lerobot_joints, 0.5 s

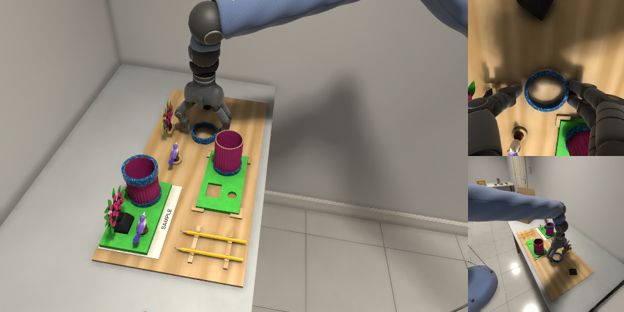R joints 105 22 -125 69 -67 22 -62, 959 -227 794, 0 -1 -100, -94 -34 0, 87, tips 0 -57 177, 15 53 178, -15 53 178. Torso joints 571. Base. Camera 569 408 1469, 28 -63 -72, -88 -47 7
{"j1.pos": 104.7, "j2.pos": 22.1, "j3.pos": -125.2, "j4.pos": 69.1, "j5.pos": -66.9, "j6.pos": 22.5, "j7.pos": -62.2, "grip.pos": 57, "thumb_x.pos": 0.0, "thumb_y.pos": -56.6, "thumb_z.pos": 176.8, "index_x.pos": 15.2, "index_y.pos": 52.5, "index_z.pos": 178.3, "middle_x.pos": -15.2, "middle_y.pos": 52.6, "middle_z.pos": 178.2, "t1.pos": 571.1, "forward.pos": 0.0, "left.pos": 0.0, "turn_left.pos": 0.0}

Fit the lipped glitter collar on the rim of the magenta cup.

{"j1.pos": 104.7, "j2.pos": 22.2, "j3.pos": -125.2, "j4.pos": 69.2, "j5.pos": -66.9, "j6.pos": 22.5, "j7.pos": -62.2, "grip.pos": 47, "thumb_x.pos": 0.0, "thumb_y.pos": -51.2, "thumb_z.pos": 176.8, "index_x.pos": 15.2, "index_y.pos": 45.2, "index_z.pos": 177.8, "middle_x.pos": -15.2, "middle_y.pos": 42.6, "middle_z.pos": 178.3, "t1.pos": 571.1, "forward.pos": 0.0, "left.pos": 0.0, "turn_left.pos": 0.0}
